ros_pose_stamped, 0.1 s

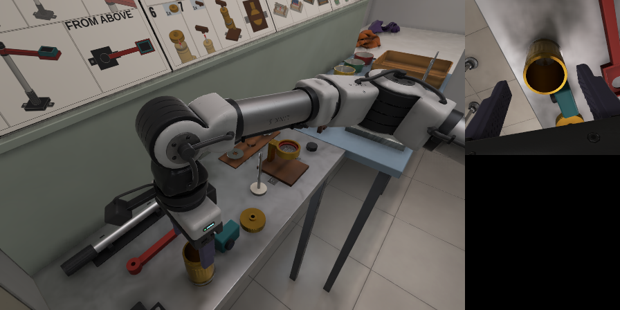R 781 183 118, 1 0 -100, 95 -32 1, 70. Camera 600 351 501, 40 -66 -63, -86 -50 -2
pose: {position: {x: 0.7813, y: 0.1830, z: 0.1184}, orientation: {x: 0.813, y: 0.582, z: 0.006, w: 0.002}}
gripper: {position: 0.0702}

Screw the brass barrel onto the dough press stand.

pose: {position: {x: 0.7815, y: 0.1790, z: 0.1019}, orientation: {x: 0.813, y: 0.582, z: 0.002, w: 0.000}}
